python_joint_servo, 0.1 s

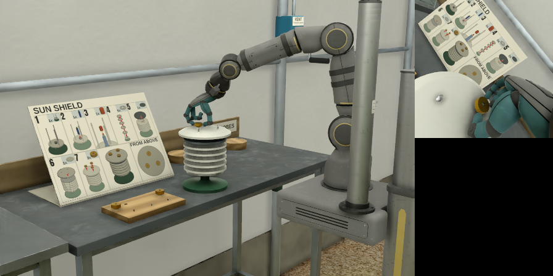R joints -16 3 13 109 -18 34 27, 466 201 1023, -1 0 -100, 98 22 -1, 20, tips 14 17 90, 14 61 92, 6 36 61. Torso joints 516. Base. Camera -687 1350 1355, 68 -70 -22, -72 -70 0
arm.servo_j([-0.275, 0.056, 0.223, 1.899, -0.313, 0.592, 0.479])
arm.gripper.move(0.020)
arm.move_thumb(0.014, 0.017, 0.090)
arm.move_index(0.014, 0.061, 0.092)
arm.move_middle(0.006, 0.036, 0.061)
torso.move(0.516)
base.move(0.000, 0.000, 0.000)

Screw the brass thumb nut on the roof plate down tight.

arm.servo_j([-0.135, 0.076, 0.242, 1.876, 0.248, 0.578, -0.419])
arm.move_thumb(0.014, 0.016, 0.090)
arm.move_index(0.013, 0.061, 0.092)
